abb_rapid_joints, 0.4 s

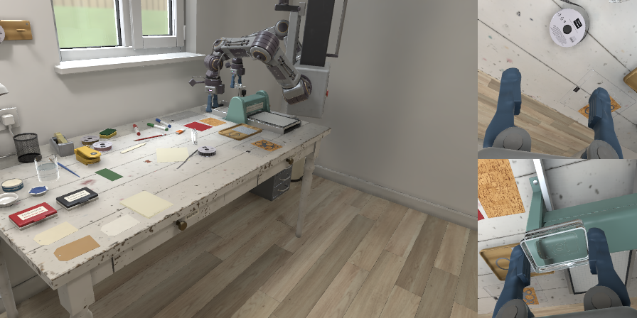R joints 150 16 15 97 35 -50 -3, 421 -261 344, 0 0 -100, -33 -94 0, 59. L joints 153 40 33 104 71 -40 -43, 367 308 362, 0 0 -100, 0 -100 0, 72. Torso joints 476. Base. Camera -73 1613 743, 21 -89 -41, -96 -26 6
T_ROB_R: MoveAbsJ [149.7,16.4,14.8,97.1,34.7,-50.1,-3.4], vmax, fine, tool0;
T_ROB_R: g_MoveTo 59.3;
T_ROB_L: MoveAbsJ [153.0,39.5,32.6,104.1,71.4,-40.4,-42.6], vmax, fine, tool0;
T_ROB_L: g_MoveTo 72.0;
Set_torso [475.9];
Set_base [0.0,0.0,0.0];

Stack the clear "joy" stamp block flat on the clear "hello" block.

T_ROB_R: MoveAbsJ [149.7,16.4,14.8,97.0,34.7,-50.2,-3.4], vmax, fine, tool0;
T_ROB_R: g_MoveTo 49.9;
Set_base [-26.4,-114.0,-1.1];
